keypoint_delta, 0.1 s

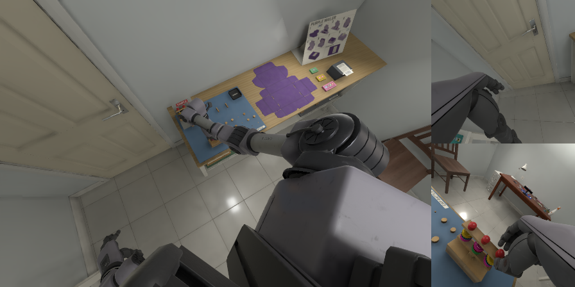R -17 874 351, 0 100 0, 66 0 -75, 23, tips 15 28 124, 22 66 126, 5 66 125, -11 40 66, -27 38 60. L -346 696 -182, 0 100 0, 86 0 -51, 96, tips 15 12 123, 26 -105 124, 5 -106 125, -16 -106 122, -40 -102 103. Base. Camera 1861, 0 95 32, 100 0 0

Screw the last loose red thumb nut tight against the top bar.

R500501500503500497497500503t500500500i500500500m500500500r500500500l500500500 B500500500
